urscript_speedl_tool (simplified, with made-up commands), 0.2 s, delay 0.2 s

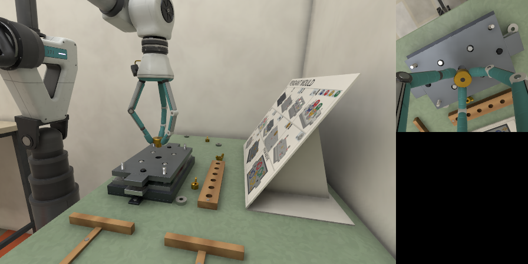R -100 141 482, 0 100 0, 93 0 37, 25, tips 0 -17 199, 17 10 199, -16 10 199. Base. Camera 1066, 0 24 97, 100 -2 0

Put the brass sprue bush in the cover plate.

speedl(in_tool([-0.002, -0.003, 0.074, 0.00, 0.00, 0.00]), a=5)
rq_move(240)
set_thumb([0.000, 0.000, 0.000])
set_index([0.000, 0.000, 0.000])
set_middle([0.000, 0.000, 0.000])
set_base([0.000, 0.000, 0.00])
